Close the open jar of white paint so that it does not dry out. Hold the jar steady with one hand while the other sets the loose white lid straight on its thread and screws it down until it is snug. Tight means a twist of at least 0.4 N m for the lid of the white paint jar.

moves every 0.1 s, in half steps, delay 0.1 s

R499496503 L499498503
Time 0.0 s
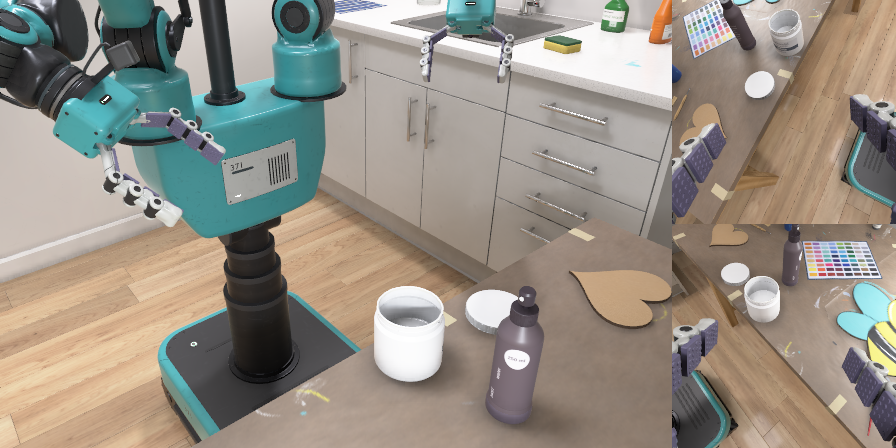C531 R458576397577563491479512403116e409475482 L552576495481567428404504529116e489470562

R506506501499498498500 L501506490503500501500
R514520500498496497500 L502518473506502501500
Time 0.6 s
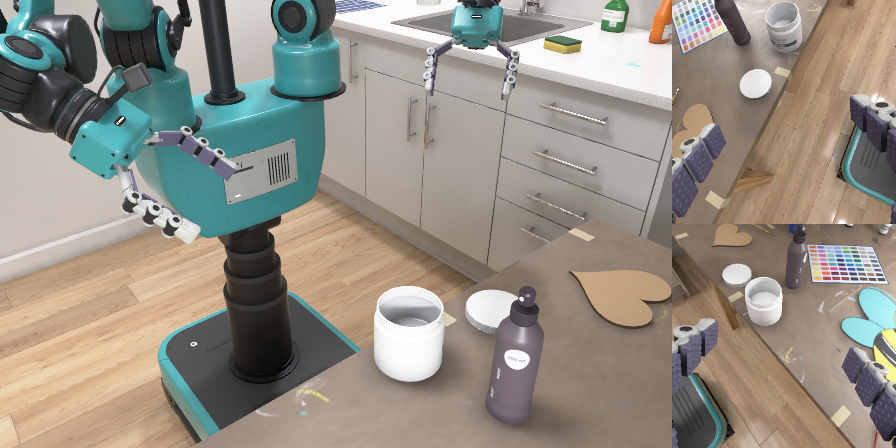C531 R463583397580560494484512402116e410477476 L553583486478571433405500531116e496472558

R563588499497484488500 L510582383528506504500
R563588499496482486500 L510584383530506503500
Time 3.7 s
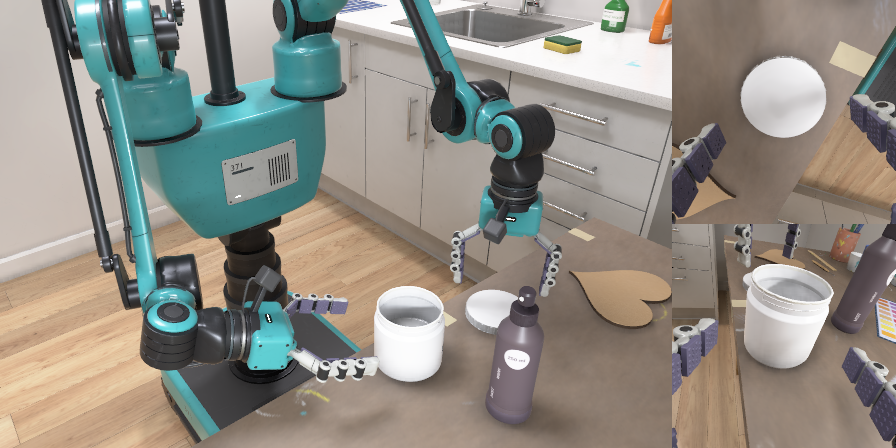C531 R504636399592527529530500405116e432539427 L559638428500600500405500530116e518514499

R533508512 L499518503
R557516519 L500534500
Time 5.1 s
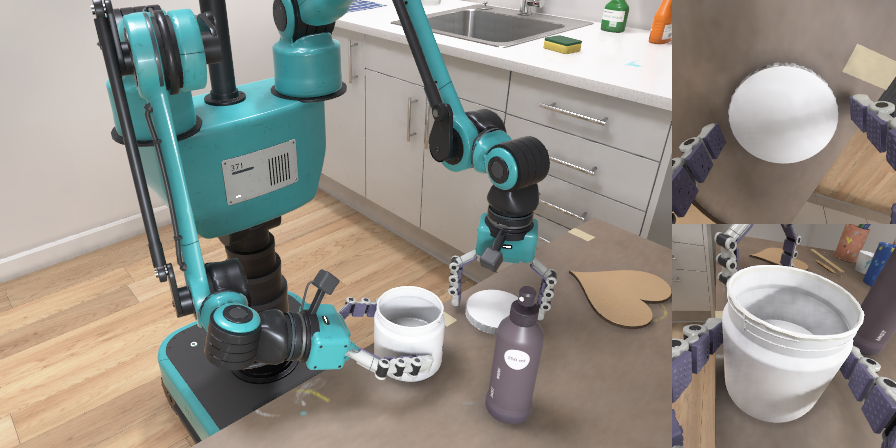C531 R522641405592527529530500405098e444545430 L559650428500600500405500530116e521522495

R499498503
hold
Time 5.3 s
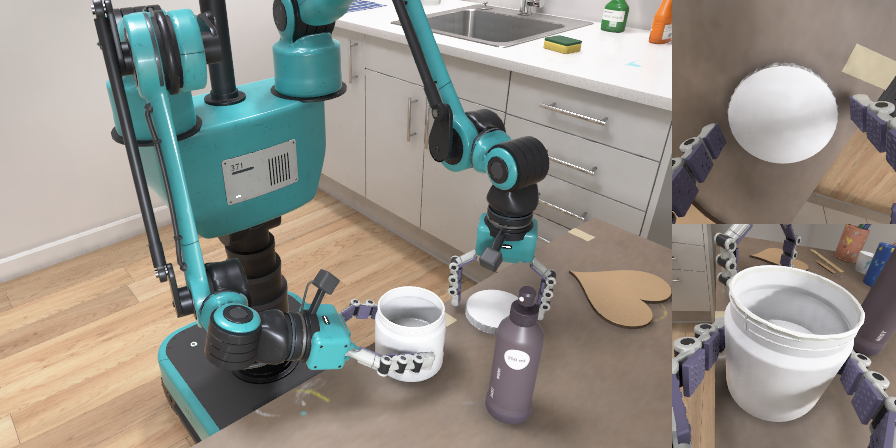C531 R522641405592527529530500405097e444545430 L559650428500600500405500530113e520522495

hold
hold
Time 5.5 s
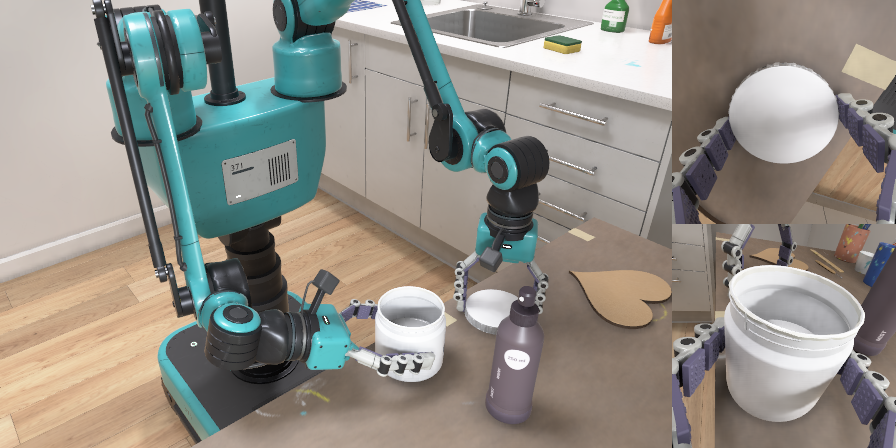C531 R522641405592527529530500405097e444545430 L559650428500600500405500530097e520522495

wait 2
L500480500500498500500
L498460501
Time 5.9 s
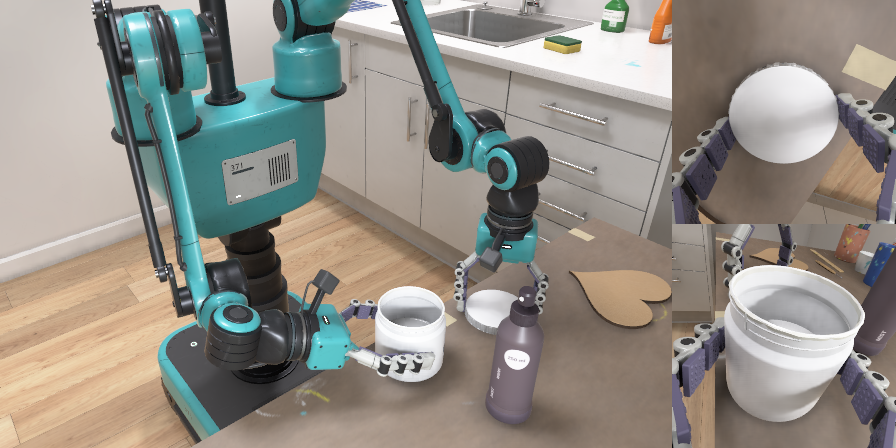C531 R522641405592527529530500405097e444545430 L559650428500600500405500530097e520522495

L493434497500496500500
L486414492500494500500
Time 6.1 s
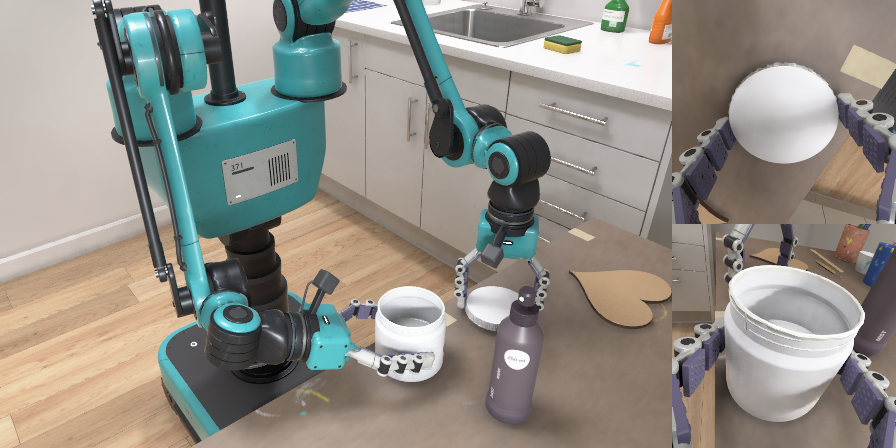C531 R522641405592527529530500405097e444544430 L559647428500600500404500530097e520520495

L472400485500492500500
L456394475500492500500
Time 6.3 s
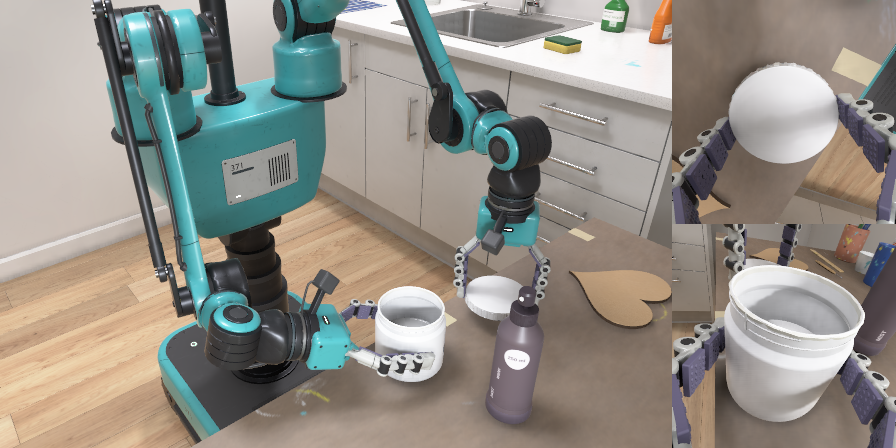C531 R522641405592527529530500405097e444545430 L558640427500600500404500528097e519516497

L440398464498490501500
L425408455498490501500
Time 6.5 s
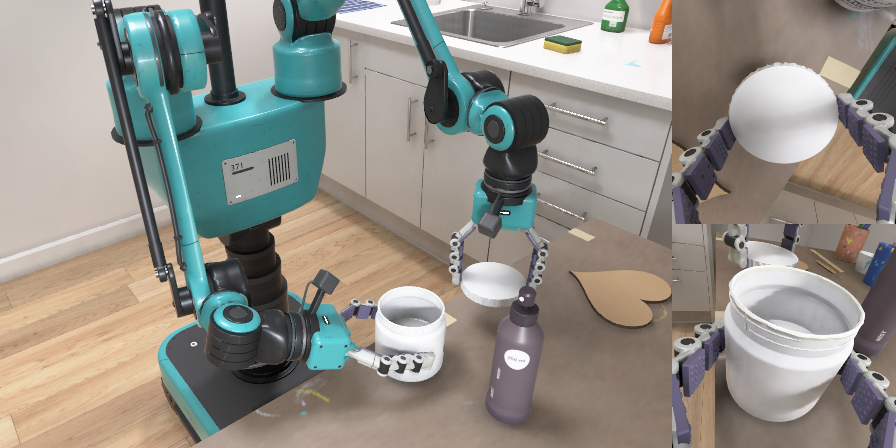C531 R522641405592527529530500405097e444545430 L555632425500600501403500526097e516511499

L413426448498490501500
L402442441500490500500
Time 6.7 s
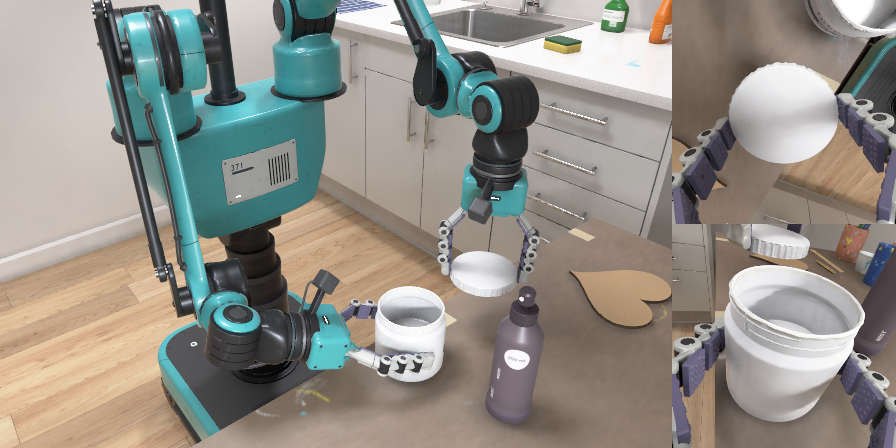C531 R522641405592527529530500405097e444545430 L549625422500600500403500523097e512507500

L397458437500488500500
L394474436500488500500
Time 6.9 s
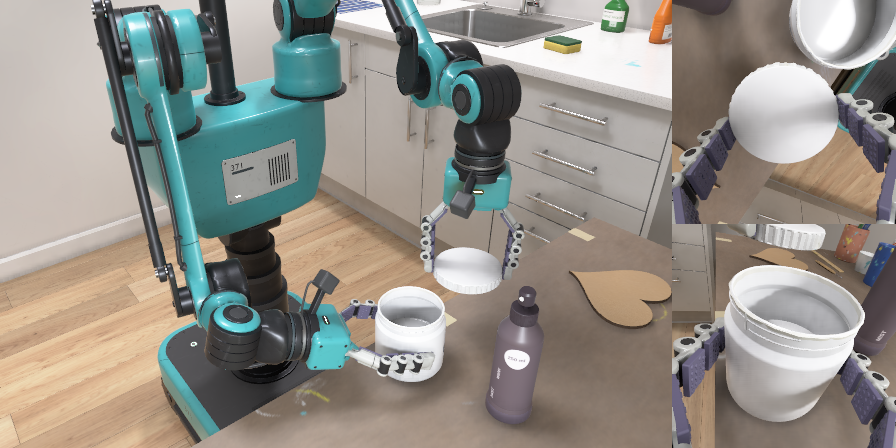C531 R522641405592527529530500405097e444545430 L541621417500600500402500520097e508505500

L401490439498488501500
L411504447498488501500
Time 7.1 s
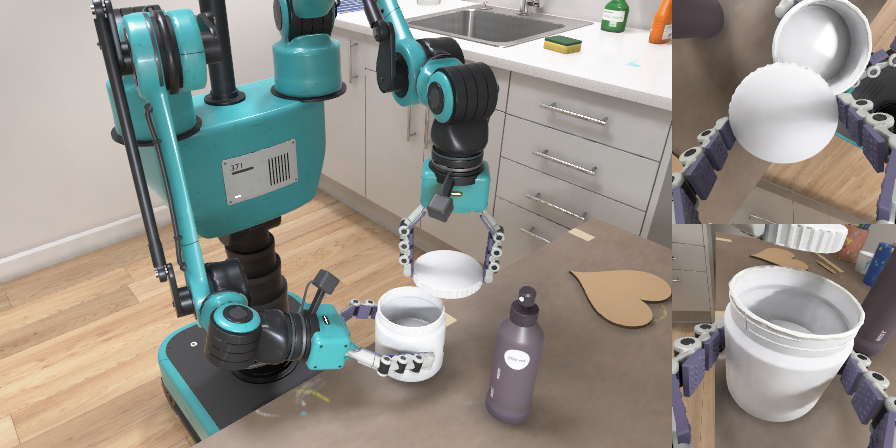C531 R522641405592527529530500405097e444545430 L533619412500600501401500517097e504505498

L433516459498488501500
L455522474498488501500
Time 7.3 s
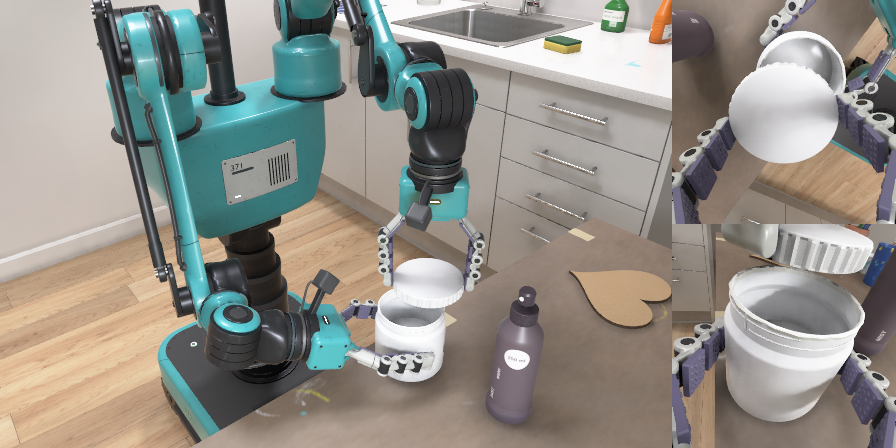C531 R522641405592527529530500405097e444545430 L526620407500600500401500513097e501506496

L475518487
hold
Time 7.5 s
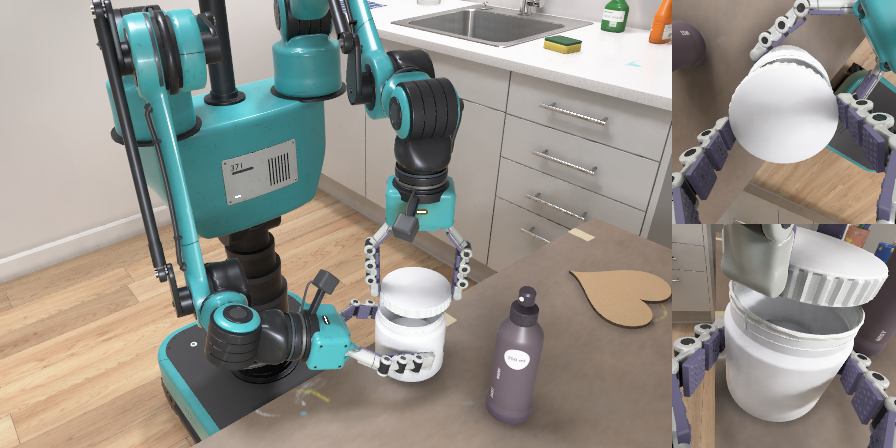C531 R522641405592527529530500405097e444544430 L523622405500600500401500510097e499508494

hold
hold
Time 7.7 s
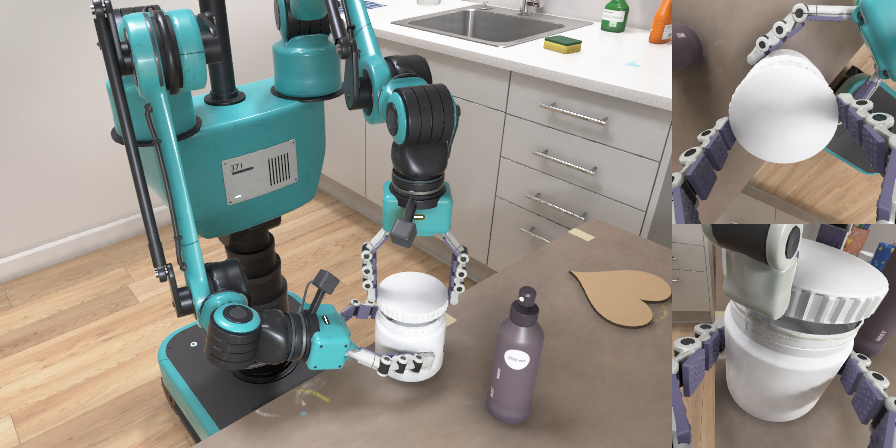C531 R522641405592527529530500405097e444544430 L522623405500600500400500509097e499509493

hold
L498498501
L498502501
L498506501
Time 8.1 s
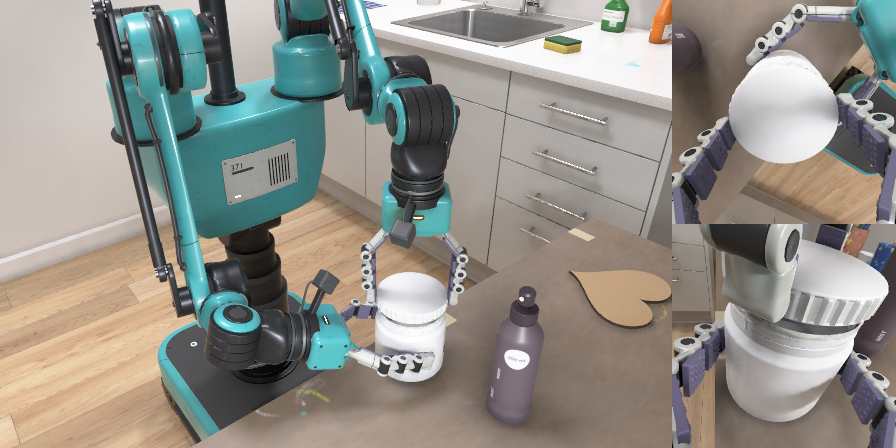C531 R522641405592527529530500405097e444545430 L522623405500600500400500509097e499509493

L499510503
L501514502
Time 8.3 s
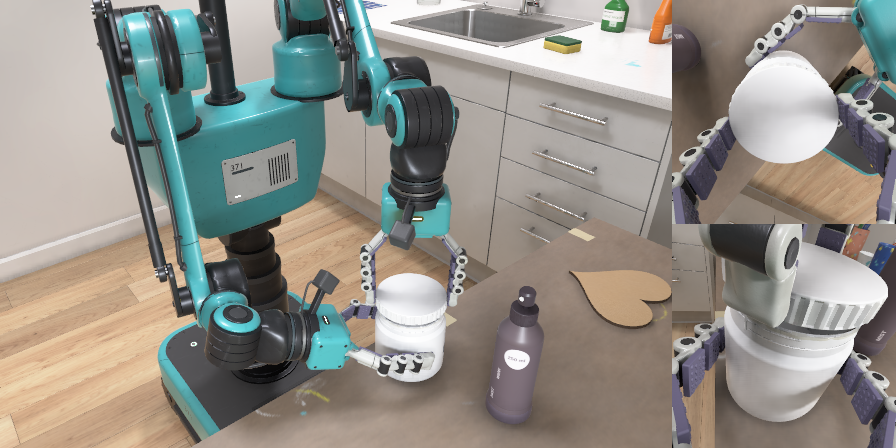C531 R522641405592527529530500405097e444545430 L521624405500600500400500509097e499510493

L501516502
L501516502
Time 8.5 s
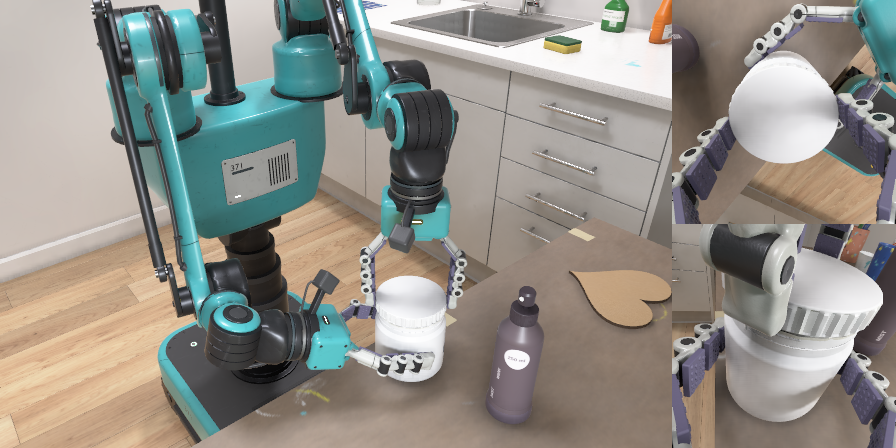C531 R522641405592527529530500405097e444544430 L521625405500600500400500509097e499510493

L499512503
L499510503
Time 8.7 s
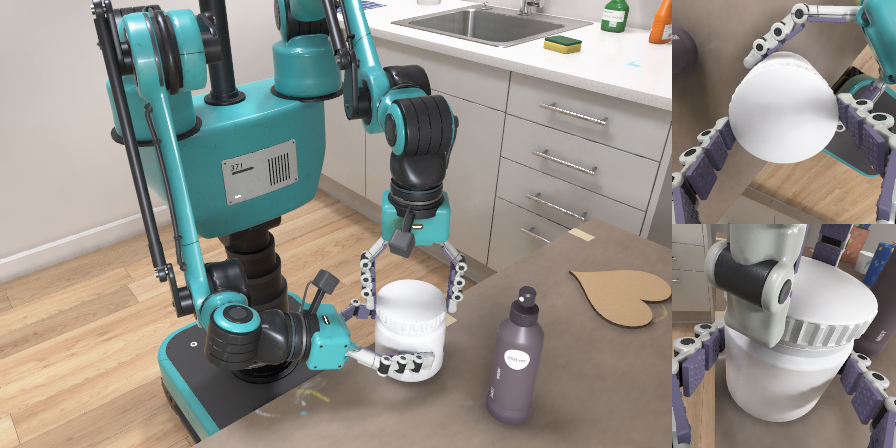C531 R522641405592527529530500405097e444544430 L521626405500600500400500509097e499511492

L499506503500504500500
L499504503500524500500
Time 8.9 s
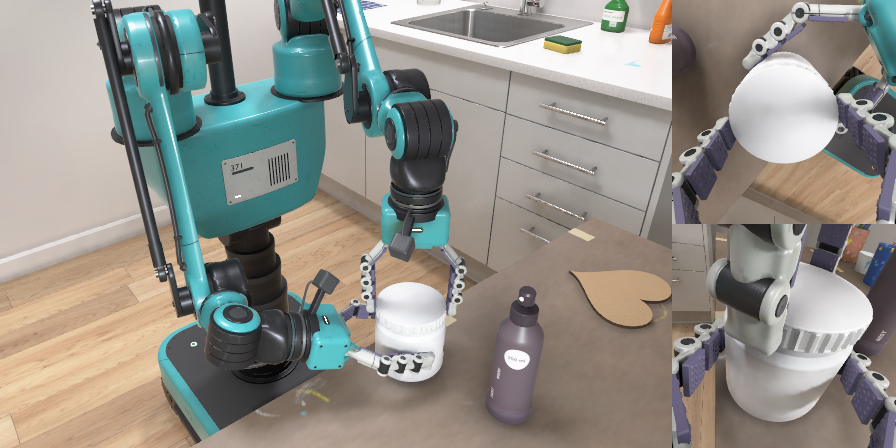C531 R522641405592527529530500405097e444544430 L521627405500600500400500509097e499512492

L499504503500550500500
L499504503500588500500
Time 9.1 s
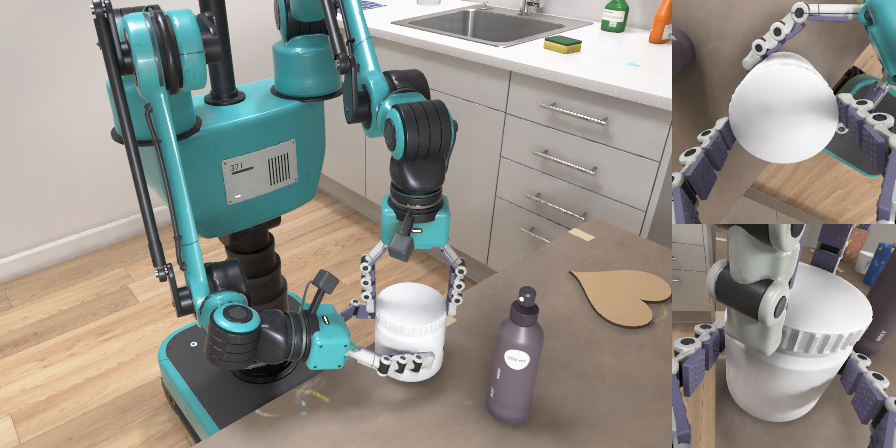C531 R522641405592527529530500405097e444545430 L521627405500600500401500512097e499512492

L499504503500618500500
L499504503500640500500
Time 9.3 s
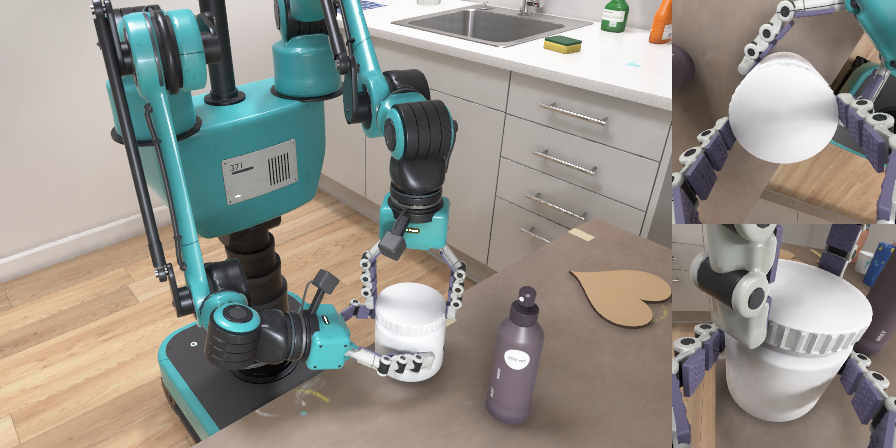C531 R522641405592527529530500405097e444545430 L521627405500600500404500530097e499512492

L499502503500650500500
L499502503500654500500
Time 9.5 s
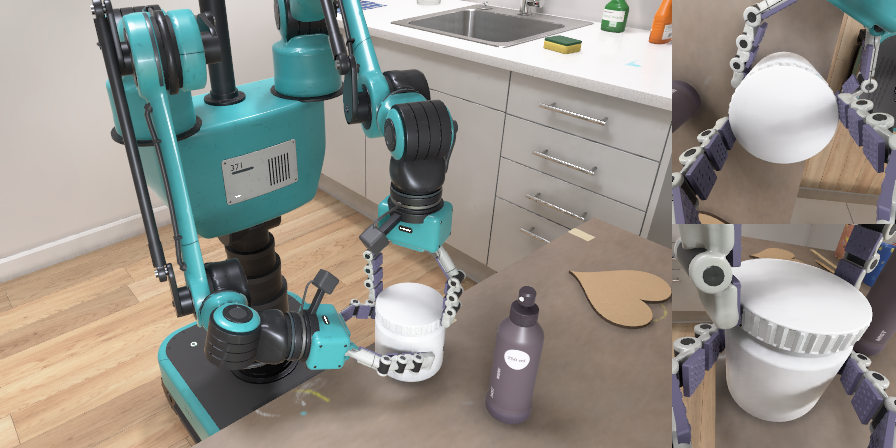C531 R522641405592527529530500405097e444545430 L521627405500600500421500561097e499512492

L499502503500656500500
L499502503500656500500
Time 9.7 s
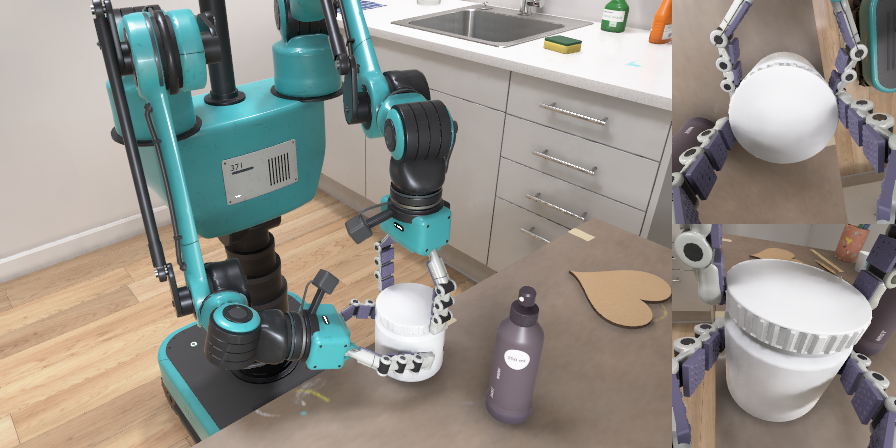C531 R522641405592527529530500405097e444545430 L521628405500600500451500587097e499512492

L499502503500656500500
L499502503500656500500
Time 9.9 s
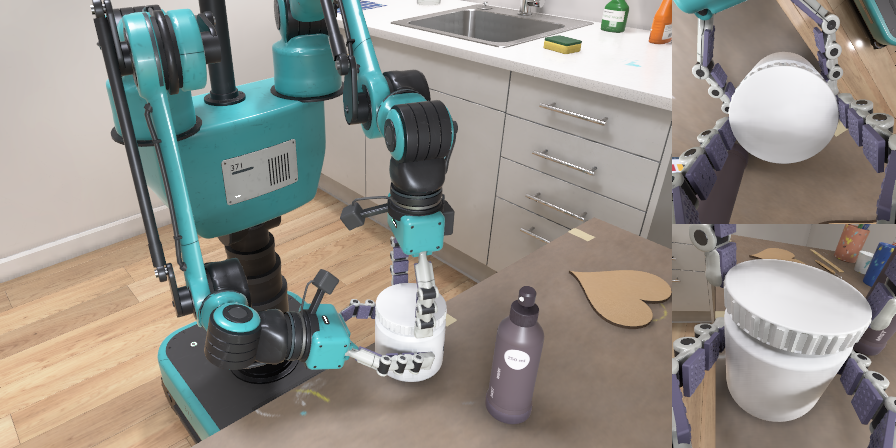C531 R522641405592527529530500405097e444545430 L521628405500600500491500600097e499512492

L499502503500656500500
L499502503500656500500
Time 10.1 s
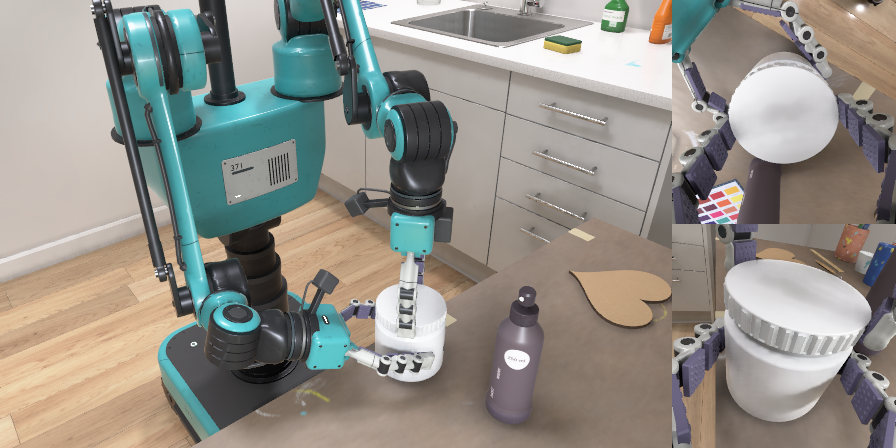C531 R522641405592527529530500405097e444545430 L521628405500600500522500598097e499512491

L499500503500656500500
L499500503500656500500
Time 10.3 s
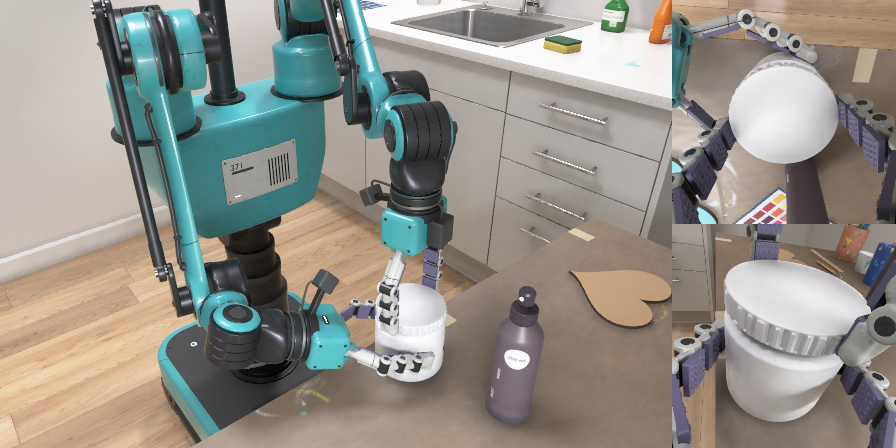C531 R522641405592527529530500405097e444545430 L521628404500600500568500574097e499512491

L499500503500656500500
L499500503500656500500
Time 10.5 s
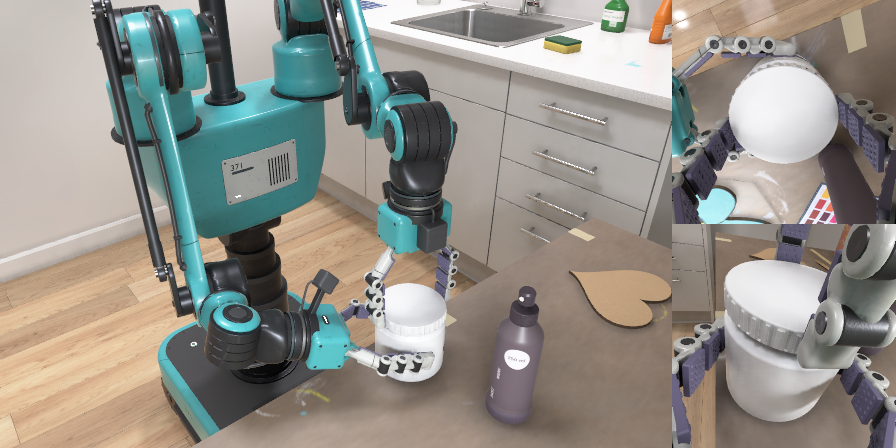C531 R522641405592527529530500405097e444544430 L521628404500600500592500540097e499512491

L499500503500656500500
L499500503500656500500
